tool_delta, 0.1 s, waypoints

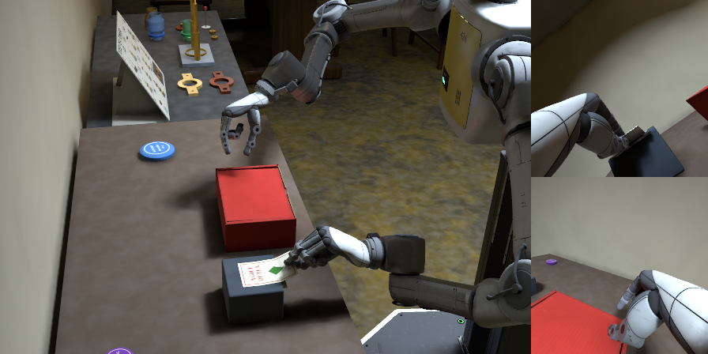R -62 797 1464, -8 90 -43, -97 -17 -18, 17, tips 15 27 134, 16 74 136, 7 47 80, -11 44 71. L 63 854 1090, -85 50 -15, 49 87 8, 0, tips 17 -44 134, 18 -57 136, 7 -47 80, -11 -43 71. Base. Camera 948, 0 51 86, 100 -1 0

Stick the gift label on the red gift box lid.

R500498498500500500501t500500500i500500500m500500500r501500500 L500481476500500500501t501488495i503515493m500500496r500500498 B500500500
